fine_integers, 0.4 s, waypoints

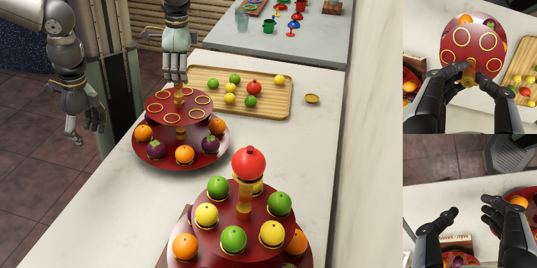R 419 -285 984, -1 0 -100, -54 84 1, 44, tips 0 -31 145, 23 29 146, 0 30 146, -23 29 146. L 421 -2 1058, 5 -5 -100, -71 70 -8, 20, tips 0 17 145, 23 -11 145, 0 -20 148, -23 -12 145. Base. Camera 1198 -473 1585, -63 45 -63, 58 82 0
41902,-28540,98435,8873,-30083,-68,4375,0,-3139,14462,2303,2932,14646,0,3007,14645,-2303,2931,14641,42090,-213,105751,-12035,28680,-1082,1994,0,1742,14514,2303,-1058,14507,0,-2023,14802,-2303,-1209,14491,0,0,0

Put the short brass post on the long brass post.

41886,-28542,98442,8871,-30082,-46,4393,0,-3139,14471,2303,2925,14639,0,3053,14638,-2303,2926,14634,42052,-175,104929,-12039,28682,-1095,512,0,1016,14280,2303,-988,14507,0,-826,14403,-2303,-1175,14493,4,14,3
